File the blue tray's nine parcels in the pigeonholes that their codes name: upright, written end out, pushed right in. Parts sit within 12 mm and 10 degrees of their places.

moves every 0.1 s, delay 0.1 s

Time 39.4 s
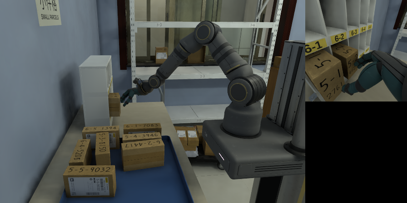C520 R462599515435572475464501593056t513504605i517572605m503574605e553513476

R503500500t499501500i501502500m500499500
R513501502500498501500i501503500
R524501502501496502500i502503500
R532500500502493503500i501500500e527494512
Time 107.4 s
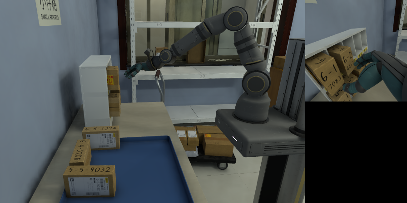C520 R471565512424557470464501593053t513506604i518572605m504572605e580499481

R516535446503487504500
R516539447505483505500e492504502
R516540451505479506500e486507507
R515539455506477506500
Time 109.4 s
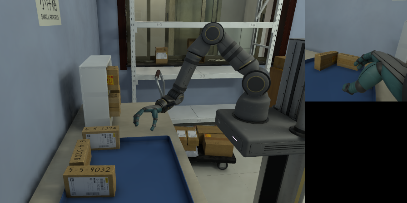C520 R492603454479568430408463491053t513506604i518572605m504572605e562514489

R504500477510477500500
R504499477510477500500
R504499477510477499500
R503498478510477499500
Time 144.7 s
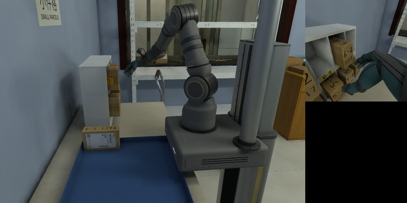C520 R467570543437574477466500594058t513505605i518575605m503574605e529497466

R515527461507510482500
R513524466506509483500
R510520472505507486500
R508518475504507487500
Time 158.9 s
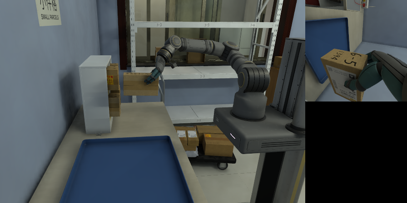C520 R494562486428569494510501400039t513514604i518566605m503566605e596538537

B500433499
B500430500
B500428500
Rt500525493 B500427500
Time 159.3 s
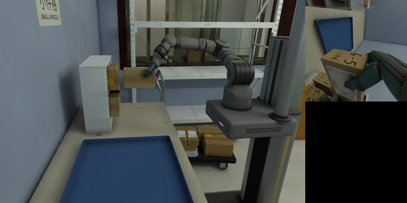C520 R491562514428569494510501400039t513514604i518566605m503566605e593538564

B500428500
B500431500
B500434499
B500438499
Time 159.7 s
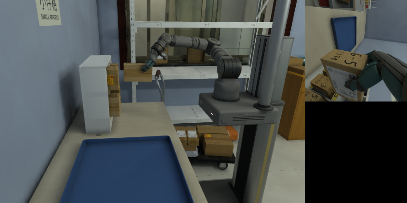C520 R487562547428569494510501400039t513514604i518566605m503566605e589538601

B500444500
B500452500
B500460500
B500468500
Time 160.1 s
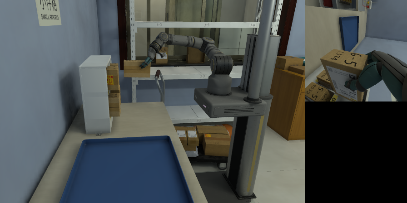C520 R484562568428569494510501400039t513514604i518566605m503566605e587538621

B500477500
B500486500
hold
hold
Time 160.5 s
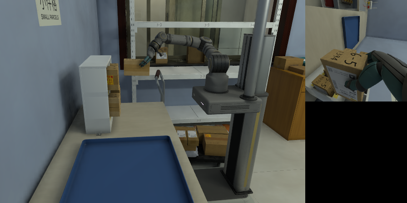C520 R484562575428569494510501400039t513514604i518566605m503566605e586538628

hold
hold
hold
R493500496e494495497
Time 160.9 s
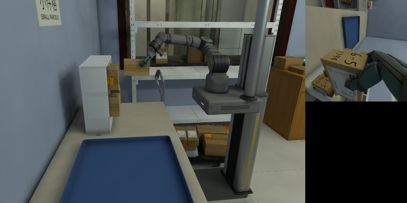C520 R484562574428569494510501400039t513514604i518566605m503566605e586538628

R485501492499499500500e486491494
R473501491e475491492
R465501492
R459500494
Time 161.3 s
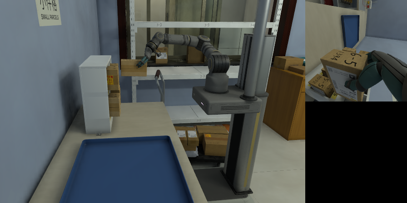C520 R478562572429570493510500401039t513514604i518566605m503566605e582536627

R457500495
R456499498
R456499499
R456499500
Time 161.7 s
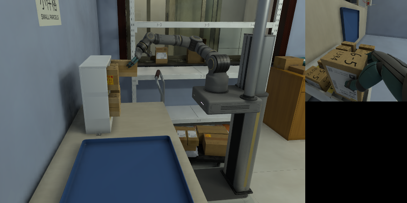C520 R464562571429570492511500401039t513514604i518566605m503566605e569536622

R457500498
R461500497
R465500497
R474500498
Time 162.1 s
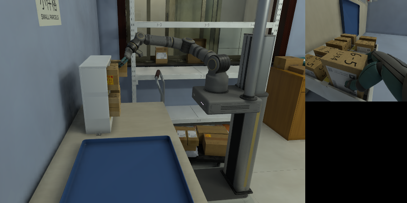C520 R450562570429570492511500401039t512514604i518566605m503566605e555539615

R481501498
hold
hold
R498501500
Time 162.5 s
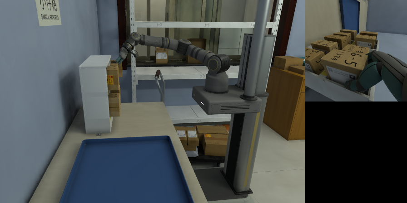C520 R444562569428569492511500401039t512514604i518566605m503566605e549540610

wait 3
R499500501t501513498i500492499m500496499
R500499502t501500500i500499500m500499500
R500497502t500499500i500501500m500501500
R500494501t500499500i500501500m500502500
Rt500499500i500502500m500502500
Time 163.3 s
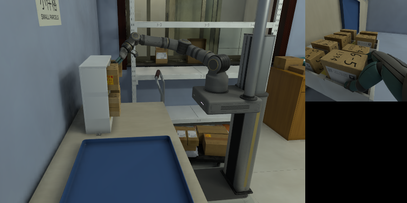C520 R444562570428569492511500401043t512512604i518567605m503567605e549540610

Rt500498500i500502500m500502500
Rt500493500i500506500m500506500
Rt500495500i500505500m500504500
Ri500502500m500502500
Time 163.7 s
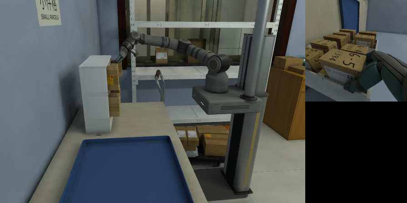C520 R444561570428569492511500401049t512509604i518571605m503571605e549540609

hold
Rt500501500
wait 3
R510499501
R523498502m500501500
R539498504e537487526
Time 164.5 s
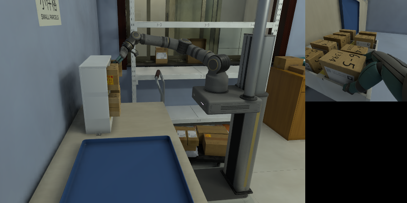C520 R445561570428569493510500401053t512507604i518573605m503572605e549540610

R550498505
R552500505
R548501505500501500500
R534504507500507500500
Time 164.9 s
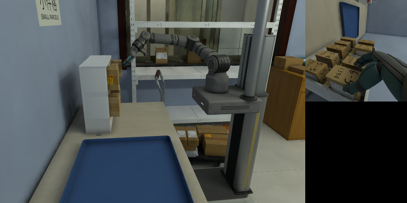C520 R461560572428569493510500401054t512507604i518573605m503573605e563535619

R519506509500514500500
R500509510500519499500
R486509509500520499500
R475506505500515500500
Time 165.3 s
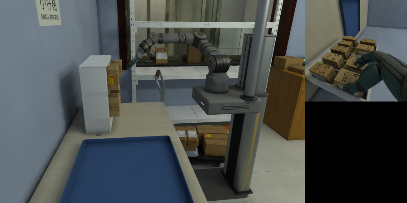C520 R466563575428569504494500400054t512507604i518573605m503573605e574531622

R469502501500508500500
R471500498
R476500497
R485500498
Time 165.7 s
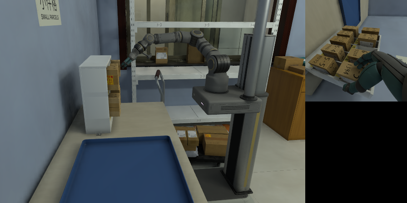C520 R457564576429569511485500401054t512507604i518573605m503573605e569527618

hold
hold
hold
hold
R506500501
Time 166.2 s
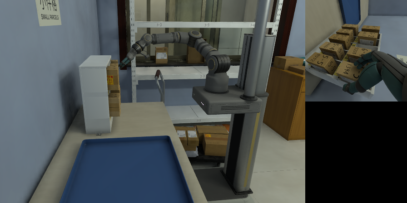C520 R455564575429569511485501401053t512507604i518573605m504571605e565528617

R516499502m498502501
R529496504
R539492504t500497500i500503500m500503500
R543488505t500491500i500508500m501508500
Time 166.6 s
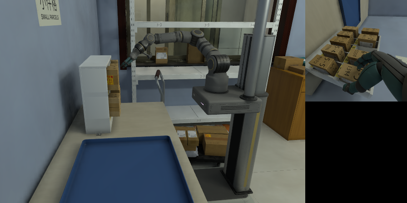C520 R461563576429569512484500401054t512507604i518573605m503573606e570527618

R542486504t500487500i500512500m501512500
R535487503
R526489502
R515493501
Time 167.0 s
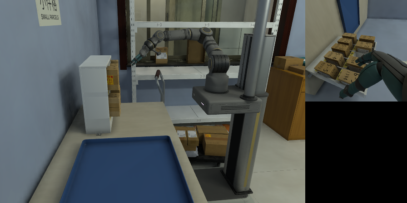C520 R474559577429569512484501401079t512494604i518585605m504585606e583524621

hold
hold
hold
hold
